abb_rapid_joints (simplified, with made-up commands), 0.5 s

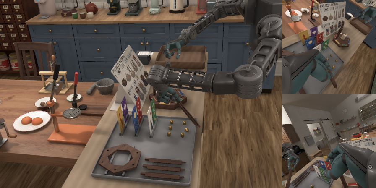R joints 53 68 -76 121 81 -5 47, 483 -86 305, -3 87 -50, 97 16 21, 28, tips 15 25 124, 24 68 126, 7 68 125, -10 40 66. L joints 59 62 -63 86 109 -88 2, 461 313 255, -72 -22 -66, -65 55 52, 0, tips 14 -37 124, 17 -58 125, 7 -45 63, -11 -43 56. Torso joints 513. Base. Camera 435 1578 988, 13 -87 -48, -99 -11 -7
T_ROB_R: MoveAbsJ [53.4,67.8,-76.2,120.9,81.2,-5.5,47.4], v10, fine, tool0;
T_ROB_R: g_MoveTo 28.0;
T_ROB_R: Set_thumb [15.0,25.4,124.3];
T_ROB_R: Set_index [23.8,68.4,125.5];
T_ROB_R: Set_middle [6.7,68.2,125.0];
T_ROB_R: Set_ring [-9.7,40.4,65.6];
T_ROB_L: MoveAbsJ [59.2,62.2,-62.9,86.3,108.8,-87.9,2.4], v10, fine, tool0;
T_ROB_L: g_MoveTo 0.0;
T_ROB_L: Set_thumb [14.4,-36.6,124.3];
T_ROB_L: Set_index [17.4,-57.9,125.4];
T_ROB_L: Set_middle [6.5,-44.9,62.8];
T_ROB_L: Set_ring [-10.5,-43.3,55.8];
Set_torso [512.7];
Set_base [0.0,0.0,0.0];

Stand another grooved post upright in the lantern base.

T_ROB_R: MoveAbsJ [63.5,69.7,-94.5,121.8,75.9,12.1,65.0], v150, fine, tool0;
T_ROB_R: g_MoveTo 28.1;
T_ROB_R: Set_thumb [15.2,25.9,124.3];
T_ROB_R: Set_index [23.7,68.7,125.4];
T_ROB_R: Set_ring [-9.8,40.6,65.5];
T_ROB_L: MoveAbsJ [58.7,64.5,-63.2,91.5,109.8,-83.4,22.0], v60, fine, tool0;
T_ROB_L: Set_thumb [16.4,-42.6,122.3];
T_ROB_L: Set_index [17.2,-51.0,123.4];
T_ROB_L: Set_middle [6.5,-44.8,63.7];
T_ROB_L: Set_ring [-10.5,-42.9,56.1];
Set_torso [513.6];
Set_base [0.0,0.1,0.0];
